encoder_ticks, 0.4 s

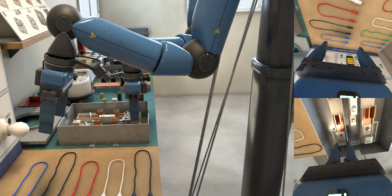R joints -40 -1 97 0 -96 -140, 349 11 81, 0 0 -100, -1 -100 0, 23. L joints 11 10 106 0 -101 -11, 526 305 203, 24 5 -97, -1 100 5, 94. Torso joints 845. Base. Camera 303 926 475, 0 -94 -35, -100 1 -3
1593,2038,3155,2049,951,459,23,2177,2156,3251,2048,899,1919,94,845,0,0,2048

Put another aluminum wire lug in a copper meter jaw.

1593,2040,3115,2049,990,459,0,2177,2156,3251,2048,899,1919,94,845,0,0,2048
